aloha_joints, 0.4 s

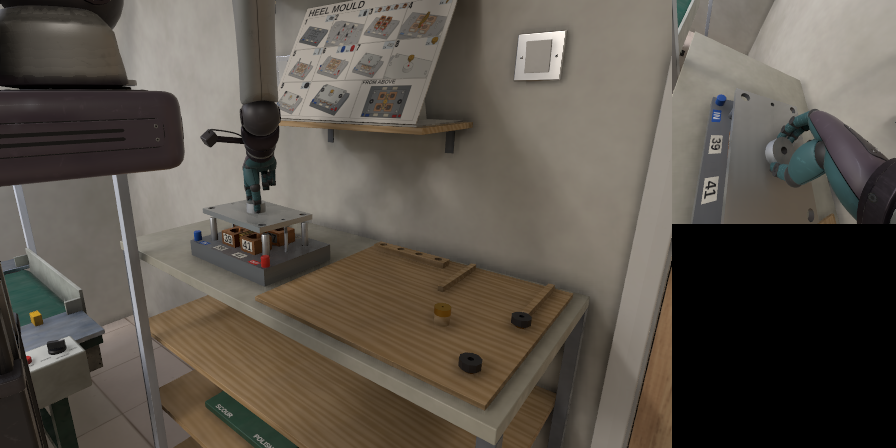R joints -22 59 13 106 -43 -19 0, 426 330 135, 5 0 -100, 34 94 2, 34, tips 16 23 124, 23 71 125, 5 71 126, -10 43 56, -22 42 51. Torso joints 874. Base. Camera -9 -557 380, 58 76 -29, 80 -60 -1
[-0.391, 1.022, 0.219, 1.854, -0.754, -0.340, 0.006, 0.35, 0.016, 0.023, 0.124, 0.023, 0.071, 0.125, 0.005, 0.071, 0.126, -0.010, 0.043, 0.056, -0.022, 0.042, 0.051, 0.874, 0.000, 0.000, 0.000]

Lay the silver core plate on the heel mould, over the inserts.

[-0.372, 1.023, 0.233, 1.850, -0.808, -0.331, -0.007, 0.19, 0.019, 0.060, 0.110, 0.021, 0.052, 0.119, 0.005, 0.055, 0.120, -0.010, 0.043, 0.056, -0.021, 0.041, 0.051, 0.874, 0.000, 0.000, 0.000]
